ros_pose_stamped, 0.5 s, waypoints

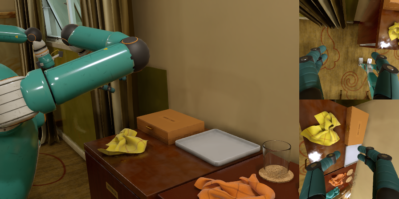R 466 36 267, 61 2 -79, 78 16 60, 42, tips 0 -30 145, 12 29 147, -12 29 147. L 360 418 221, 33 0 -95, 2 -100 0, 113, tips 0 66 146, 12 -64 147, -12 -64 147. Base. Camera -37 -1070 520, 48 84 -26, 86 -51 -7
right_pose: {position: {x: 0.4657, y: 0.0363, z: 0.2670}, orientation: {x: 0.611, y: 0.724, z: 0.216, w: 0.238}}
right_gripper: {position: 0.0423}
right_thumb: {thumb_x: 0.0000, thumb_y: -0.0304, thumb_z: 0.1454}
right_index: {index_x: 0.0115, index_y: 0.0290, index_z: 0.1466}
right_middle: {middle_x: -0.0115, middle_y: 0.0289, middle_z: 0.1468}
left_pose: {position: {x: 0.3598, y: 0.4184, z: 0.2207}, orientation: {x: 0.986, y: 0.011, z: 0.166, w: 0.000}}
left_gripper: {position: 0.1126}
left_thumb: {thumb_x: 0.0000, thumb_y: 0.0657, thumb_z: 0.1459}
left_index: {index_x: 0.0115, index_y: -0.0639, index_z: 0.1470}
left_middle: {middle_x: -0.0115, middle_y: -0.0640, middle_z: 0.1470}
base: {forward: 0.0000, left: 0.0000, turn_left: 0.000}

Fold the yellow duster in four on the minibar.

right_pose: {position: {x: 0.4606, y: 0.0229, z: 0.2510}, orientation: {x: 0.481, y: 0.824, z: 0.187, w: 0.232}}
right_gripper: {position: 0.0444}
right_thumb: {thumb_x: 0.0000, thumb_y: -0.0314, thumb_z: 0.1454}
right_index: {index_x: 0.0115, index_y: 0.0301, index_z: 0.1465}
right_middle: {middle_x: -0.0115, middle_y: 0.0300, middle_z: 0.1467}
left_pose: {position: {x: 0.3705, y: 0.3901, z: 0.2106}, orientation: {x: 0.986, y: 0.084, z: 0.144, w: 0.013}}
left_gripper: {position: 0.0811}
left_thumb: {thumb_x: 0.0000, thumb_y: 0.0526, thumb_z: 0.1460}
left_index: {index_x: 0.0115, index_y: -0.0435, index_z: 0.1470}
left_middle: {middle_x: -0.0115, middle_y: -0.0435, middle_z: 0.1470}
base: {forward: -0.0006, left: -0.0003, turn_left: 0.000}
